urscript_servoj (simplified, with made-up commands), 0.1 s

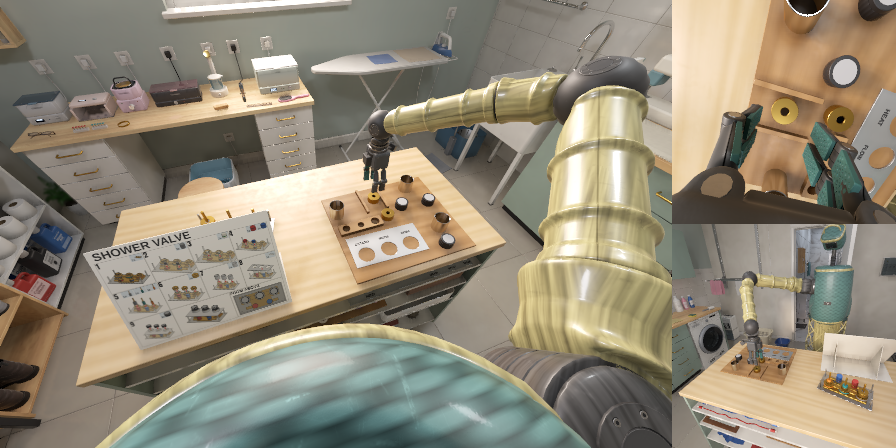R joints 109 46 47 90 -75 -63 -58, 803 -367 969, -1 0 -100, -100 -5 1, 65. Torso joints 772. Base. Head -16 50. Camera 124 -23 1616, 61 -17 -77, -27 -96 0
servoj([1.9043, 0.8098, 0.8187, 1.5714, -1.3087, -1.0931, -1.0154])
rq_move(108)
set_torso([0.772])
set_base([0.000, 0.000, 0.0000])
set_head([-0.2771, 0.8770])

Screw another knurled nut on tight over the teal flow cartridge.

servoj([1.8711, 0.8071, 0.8029, 1.5597, -1.3269, -1.0448, -1.0614])
